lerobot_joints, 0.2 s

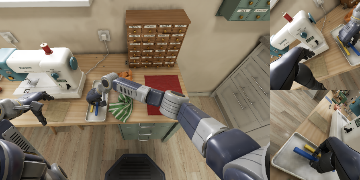R joints -19 56 -65 45 73 -51 -41, 445 230 261, 0 0 -100, -1 100 0, 1, tips 15 35 124, 16 59 125, 6 44 63, -10 42 56, -22 41 51. L joints 85 19 -38 131 34 -109 -14, 330 380 430, 0 0 -100, -98 -17 0, 96, tips 15 12 123, 21 -106 124, 4 -106 125, -13 -107 122, -28 -104 102. Torso joints 586. Base. Head 0 55. Camera 105 2 903, 57 0 -82, 0 -100 0
{"right_j1.pos": -18.8, "right_j2.pos": 56.2, "right_j3.pos": -64.6, "right_j4.pos": 44.8, "right_j5.pos": 73.0, "right_j6.pos": -51.3, "right_j7.pos": -41.4, "right_grip.pos": 1, "right_thumb_x.pos": 14.9, "right_thumb_y.pos": 35.3, "right_thumb_z.pos": 124.3, "right_index_x.pos": 15.7, "right_index_y.pos": 59.0, "right_index_z.pos": 125.3, "right_middle_x.pos": 6.4, "right_middle_y.pos": 44.0, "right_middle_z.pos": 63.4, "right_ring_x.pos": -9.8, "right_ring_y.pos": 42.3, "right_ring_z.pos": 56.0, "right_little_x.pos": -21.8, "right_little_y.pos": 41.0, "right_little_z.pos": 51.0, "left_j1.pos": 85.3, "left_j2.pos": 18.7, "left_j3.pos": -37.9, "left_j4.pos": 130.6, "left_j5.pos": 33.8, "left_j6.pos": -108.6, "left_j7.pos": -14.0, "left_grip.pos": 100, "left_thumb_x.pos": 15.0, "left_thumb_y.pos": 12.0, "left_thumb_z.pos": 123.1, "left_index_x.pos": 21.1, "left_index_y.pos": -105.7, "left_index_z.pos": 124.2, "left_middle_x.pos": 4.0, "left_middle_y.pos": -106.2, "left_middle_z.pos": 125.3, "left_ring_x.pos": -12.6, "left_ring_y.pos": -106.9, "left_ring_z.pos": 121.5, "left_little_x.pos": -28.2, "left_little_y.pos": -104.4, "left_little_z.pos": 102.2, "t1.pos": 586.2, "forward.pos": 0.0, "left.pos": 0.0, "turn_left.pos": 0.0, "pan.pos": 0.0, "tilt.pos": 55.1}

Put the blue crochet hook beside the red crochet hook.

{"right_j1.pos": -17.8, "right_j2.pos": 57.1, "right_j3.pos": -64.7, "right_j4.pos": 47.3, "right_j5.pos": 72.1, "right_j6.pos": -53.1, "right_j7.pos": -39.4, "right_grip.pos": 0, "right_thumb_x.pos": 16.1, "right_thumb_y.pos": 49.3, "right_thumb_z.pos": 119.6, "right_index_x.pos": 18.0, "right_index_y.pos": 45.1, "right_index_z.pos": 120.4, "right_middle_x.pos": 6.4, "right_middle_y.pos": 44.5, "right_middle_z.pos": 63.0, "right_ring_x.pos": -10.8, "right_ring_y.pos": 43.2, "right_ring_z.pos": 55.2, "right_little_x.pos": -21.8, "right_little_y.pos": 41.9, "right_little_z.pos": 51.2, "left_j1.pos": 85.3, "left_j2.pos": 18.7, "left_j3.pos": -37.9, "left_j4.pos": 130.6, "left_j5.pos": 33.8, "left_j6.pos": -108.6, "left_j7.pos": -14.0, "left_grip.pos": 100, "left_thumb_x.pos": 15.0, "left_thumb_y.pos": 12.0, "left_thumb_z.pos": 123.1, "left_index_x.pos": 21.1, "left_index_y.pos": -105.7, "left_index_z.pos": 124.2, "left_middle_x.pos": 4.0, "left_middle_y.pos": -106.2, "left_middle_z.pos": 125.3, "left_ring_x.pos": -12.6, "left_ring_y.pos": -106.9, "left_ring_z.pos": 121.5, "left_little_x.pos": -28.2, "left_little_y.pos": -104.4, "left_little_z.pos": 102.2, "t1.pos": 586.2, "forward.pos": -0.1, "left.pos": 0.1, "turn_left.pos": 0.0, "pan.pos": 0.1, "tilt.pos": 55.0}
